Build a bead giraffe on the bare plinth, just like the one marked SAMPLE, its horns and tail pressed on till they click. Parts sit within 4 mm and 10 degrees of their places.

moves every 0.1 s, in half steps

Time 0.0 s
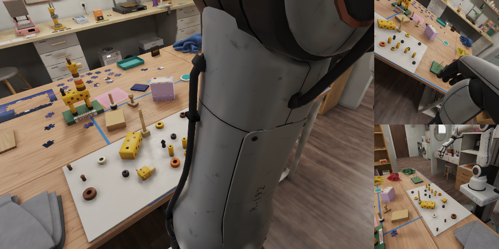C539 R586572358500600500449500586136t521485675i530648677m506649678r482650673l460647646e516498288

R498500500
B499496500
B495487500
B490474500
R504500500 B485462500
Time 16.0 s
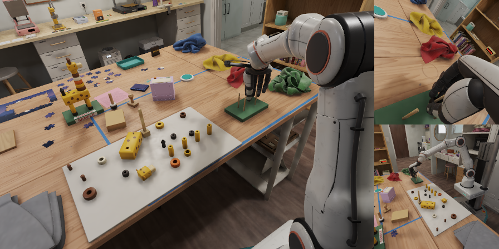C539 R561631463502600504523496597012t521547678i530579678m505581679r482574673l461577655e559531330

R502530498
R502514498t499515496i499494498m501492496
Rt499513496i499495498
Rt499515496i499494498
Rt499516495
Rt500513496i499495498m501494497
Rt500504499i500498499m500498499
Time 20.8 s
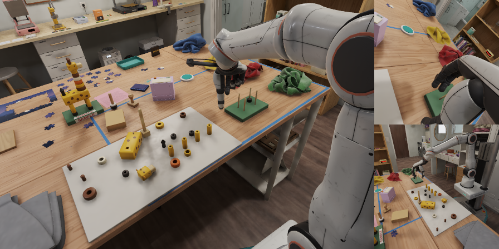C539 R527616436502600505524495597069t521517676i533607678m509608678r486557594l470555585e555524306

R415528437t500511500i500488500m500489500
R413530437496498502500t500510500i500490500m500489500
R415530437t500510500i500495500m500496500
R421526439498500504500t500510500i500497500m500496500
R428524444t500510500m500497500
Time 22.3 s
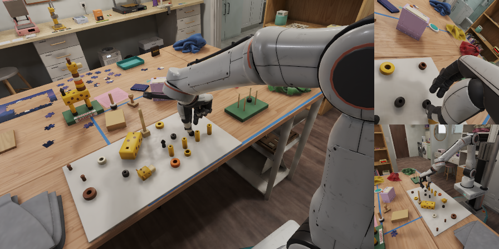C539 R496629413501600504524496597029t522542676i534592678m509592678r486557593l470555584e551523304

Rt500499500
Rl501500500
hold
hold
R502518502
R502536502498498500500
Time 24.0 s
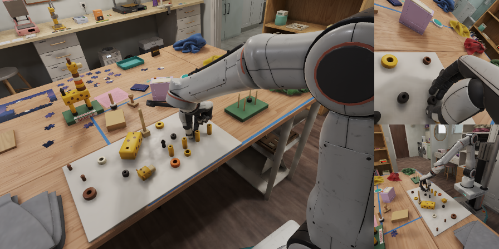C539 R496637414500600502523498597021t521542677i534586678m509585678r486557594l470556585e549524307

Rt500506500i500496500m500495500
Rt500506500i500496500m500495500
Rt500508499i500495500m500495500
Rt501504499i500495500m500499500
Rt501509497i499499499m500498498r500500499l500500499
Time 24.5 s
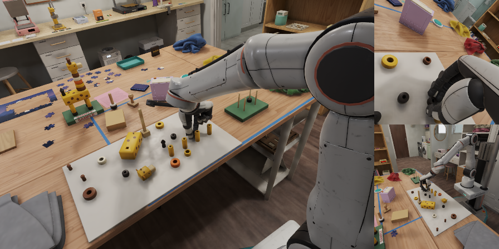C539 R496637414500600502523498597015t521543678i534581679m509579679r486557594l470556585e549524307

Rt502515496i499497498m500496497r500500496l500500496
Rt502520495i498495498m500493497l501500496
Ri499493497r500500496l501501496
R504498500r500500496l501501496
R504488500r500500496
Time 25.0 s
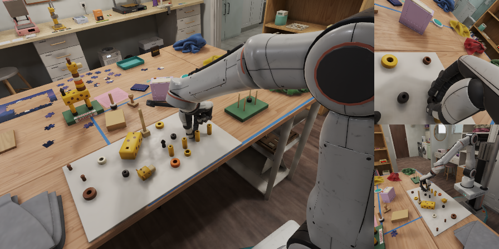C539 R496637414500600502523498597012t521546677i534582678m509579678r486557588l470556579e549524307

R510466505502504498500t501516496r500501496l500501497
R521440512502508500500m499492496r500501496l500501497
R544438522500518500500
R573450536500528500500i498491497r500501496l500501497
R591466545500534500500
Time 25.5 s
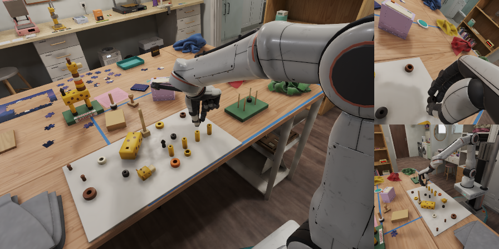C539 R506625419501600503536497593012t521547677i535582678m509578678r486558582l469558575e552524305

R596472550500538498500
R596474550500538498500m500494497r499502498l500501499
R598472550500538498500
R596474548500538496500
R598474550502538496500
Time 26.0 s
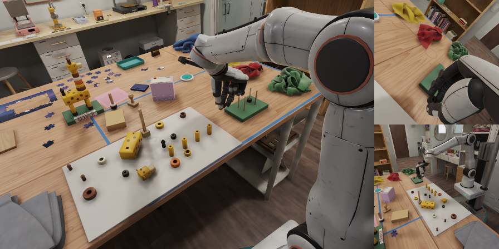C539 R532617433501600502566498575012t521547677i535582678m509578678r486560580l469560573e552525312

R596474548502538496500
R593474548500536498500
R575484538500530498500
R552500526500520496500
R529506514502510496500
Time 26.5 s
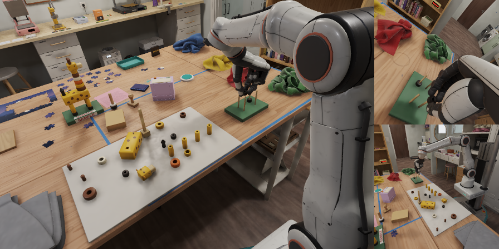C539 R553613444503600501585497553012t521547677i535582678m509578678r486560580l469560572e552528323

R512504505502504498500
R502500498t500510497i498493498m500496498r500501499
R498498498500500498500
R498498498
hold
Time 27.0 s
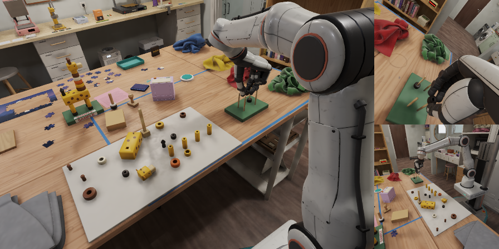C539 R554613445504600502585496552012t521547677i534582678m509579678r486561579l469560572e552529324

hold
R500506496500500502500
R498512494500500506500
R500516494
R500520496
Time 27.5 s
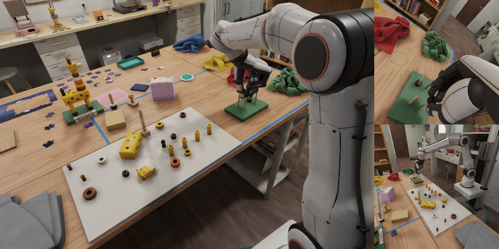C539 R554616444501600501586498552012t521547677i534582678m509579678r486561579l469560572e552528324

R500536498
R500552498
R500560498t501512497
R500558498t501513496i498492497m500495498
R500544498t501515495i498491497m500494497
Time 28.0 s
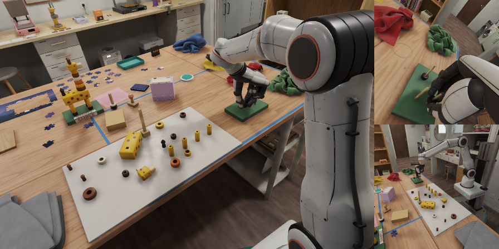C539 R554630444501600501585498552012t521547677i534582678m509579678r486561579l469560572e551530327

R502530498t501513497i498492498m500495498
R502512498t501515496i498491497m499494497
R500502498t501511497i498493497m499496498
hold
Ri498493498
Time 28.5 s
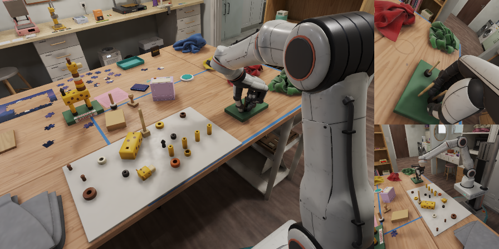C539 R554634444501600502585498552012t521547677i534582678m508579677r486561579l469560572e551531329

Rt501508498i498494499m500497499
Rt500503500i500498500m500499500
Rt500499500i500500499m500501500
Rt500499500i500501499
Rt500498500i500502500m500502500
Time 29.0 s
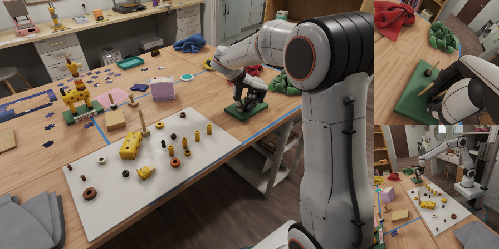C539 R554634444501600502585498552015t521545677i534584678m508580678r486561579l469560572e551531329

Rt500498500i500502500m500503500
Rt500494500i500505500m500508500r500499502l500499502
Rt500491500i499508500m500511500r500496504l500500504
Rt501492499i499506500r500498509l500499505
Rt501494499r500499506l502497508
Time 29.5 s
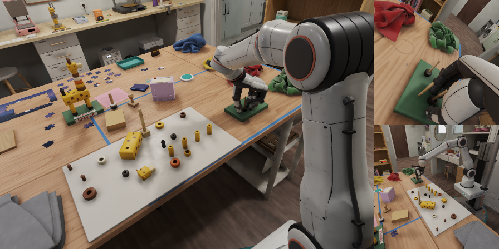C539 R554634444501600502585498552033t521538677i534592678m508591678r486557584l468559576e551531329

R502496498t500498500m501501500r500500504
R502482498t500503500r500500503l500499503
R500462498t500505501r500500503l500500503
R500434500r500500503
R498414498t500502500r500500503
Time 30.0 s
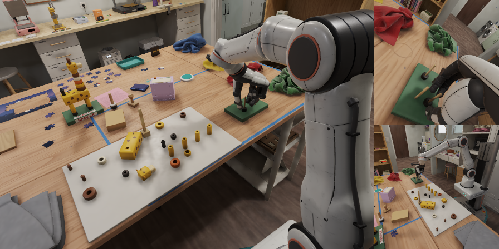C539 R554628444501600502585498552032t522539677i533592678m509592678r486558591l469556583e551529326

R487406491r500500503l501499501
R469410485500502500500
R442438473
R419470463500504500500
R407502458498506500500
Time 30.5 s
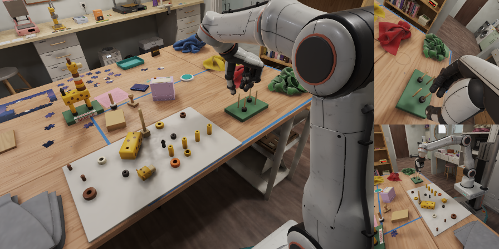C539 R542607439501600503586498550031t522540676i533592678m509592678r486557594l470555585e550527320

R403518458
R407530458498504500500
R409532459498504500500
R409532459498504500500
R407530458498504500500
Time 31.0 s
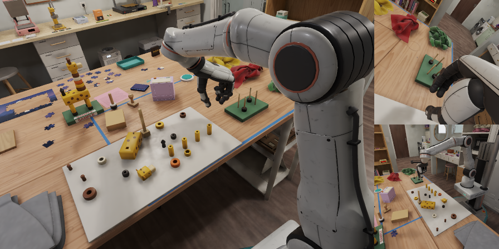C539 R517614427503600503589496546031t522540676i533592678m509592678r486557594l470555585e542529321

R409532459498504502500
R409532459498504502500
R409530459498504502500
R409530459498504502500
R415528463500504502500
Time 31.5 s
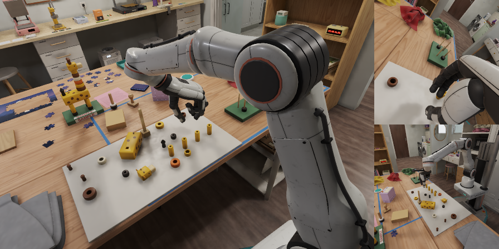C539 R492622416503600502591496542031t522540676i533592678m509592678r486557594l470555585e531533323

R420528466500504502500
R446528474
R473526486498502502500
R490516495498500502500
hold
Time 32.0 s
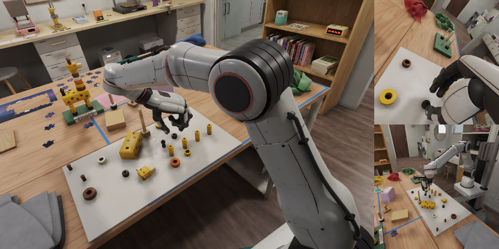C539 R479629410504600502592496540031t522540676i533592678m509592678r486557594l470555585e523538325

hold
hold
hold
R510488503
R523478510
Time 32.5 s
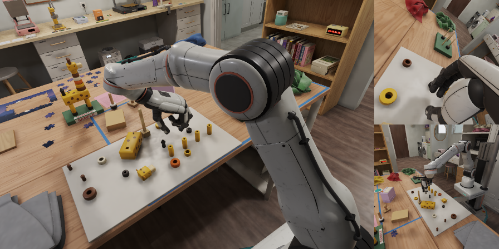C539 R479628410503600501591496540031t522540676i533592678m509592678r486557594l470555585e523537325

R546484522
R562496529
R552510524
R533516515
R516512505
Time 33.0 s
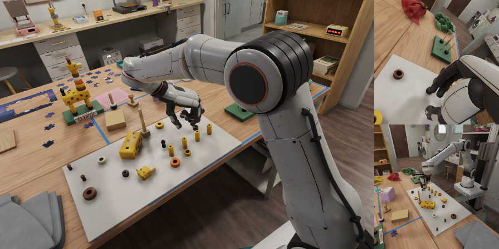C539 R490628416503600501591497541031t522540676i533592678m509592678r486557594l470555585e529535326

hold
hold
hold
R506488502
R515478507
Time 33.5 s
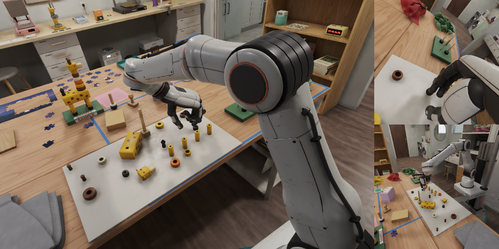C539 R492628417503600501591496540031t522540676i533592678m509592678r486557594l470555585e529535326

R535482517
R548496524
R543508519
R523514510
R510510503
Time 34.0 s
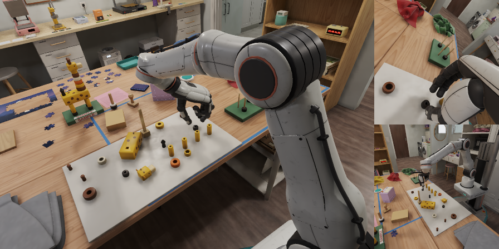C539 R500628421503600501591497540031t522540676i533592678m509592678r486557594l470555585e532534326

R504502500
hold
hold
R502516498
R502532496
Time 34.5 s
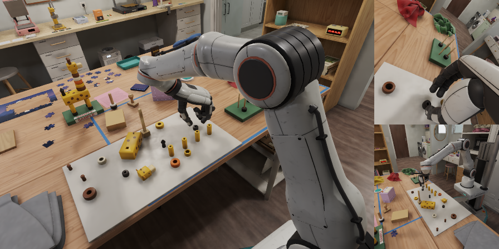C539 R501630422503600501591497540031t522540676i533592678m509592678r486557594l470555585e532534327

R502540496
R500534498
R500522498
hold
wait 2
Rt500503500i500496500m500495500
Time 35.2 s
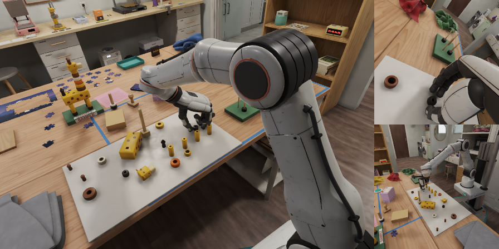C539 R500637421503600501591497540030t522541676i533592678m509592678r486557594l470555585e531535328

hold
Rt500504500i500496500m500495500
Rt500504500i500496500m500495500
Rt500504500i500496500m500495500
Rt500505500i500495500m500495500
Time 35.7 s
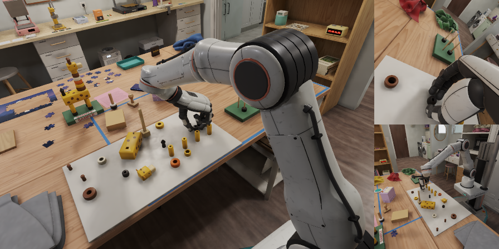C539 R500637421503600501591497540020t522543677i533586678m509584678r486557594l470555585e531535328

Rt500505500i500495500m500495500
Rt500506500i500495500m500495500
Rt500501500i500501500m500494500
Rt500508498i499497499m499498499r500500499l500500499
Rt501514496i499495498m499496497r500500496l501501497
